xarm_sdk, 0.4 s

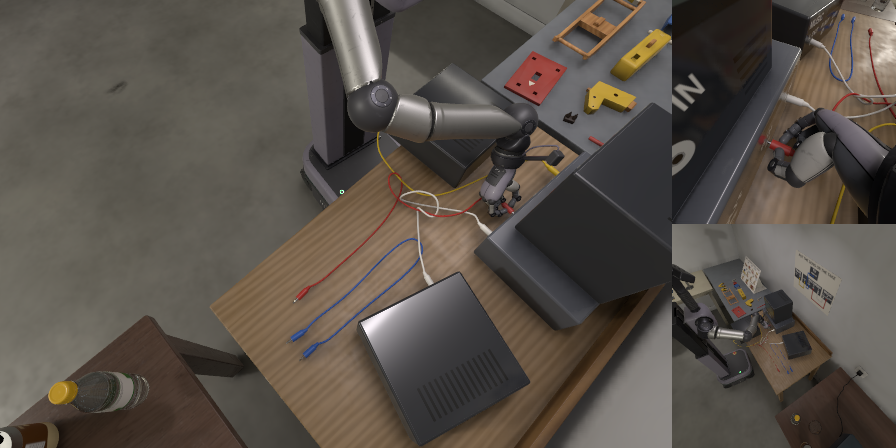R 566 -48 806, 55 30 -78, -1 -93 -37, 2, tips 14 28 90, 15 47 92, 6 38 53, -9 36 47. Base. Camera 651 -557 1560, -34 22 -92, 57 82 -2
arm.set_servo_cartesian([566.0, -48.5, 806.2, -154.7, -30.4, -14.2])
arm.set_gripper_position(20)
arm.move_thumb(14.0, 27.7, 90.2)
arm.move_index(15.4, 46.8, 92.1)
arm.move_middle(5.8, 37.5, 53.0)
arm.move_ring(-8.7, 35.8, 47.3)
base.move(0.0, 0.0, 0.0)

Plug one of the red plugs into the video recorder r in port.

arm.set_servo_cartesian([574.6, -47.6, 806.7, -154.7, -30.3, -14.2])
arm.set_gripper_position(0)
arm.move_thumb(18.1, 45.7, 81.2)
arm.move_index(19.4, 30.8, 81.1)
arm.move_middle(5.8, 37.5, 52.9)
arm.move_ring(-8.7, 35.9, 47.9)
base.move(-0.1, 0.0, 0.0)
